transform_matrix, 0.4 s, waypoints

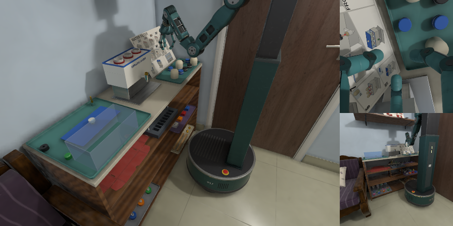R 528 -115 970, 6 -2 -100, -68 73 -6, 44, tips 0 -30 152, 26 15 152, -26 15 153. Base. Camera -75 1032 1362, 36 -71 -61, -90 -44 -2
matrix: -0.726 -0.685 0.063 0.528 -0.687 0.726 -0.018 -0.115 -0.033 -0.056 -0.998 0.970; gripper: 0.044; thumb: 0.000 -0.030 0.152; index: 0.026 0.015 0.152; middle: -0.026 0.015 0.153
base: 0.000 0.000 0.000

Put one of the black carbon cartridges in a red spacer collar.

matrix: -0.801 -0.598 0.017 0.492 -0.599 0.801 -0.009 -0.248 -0.008 -0.017 -1.000 0.909; index: 0.027 0.016 0.152
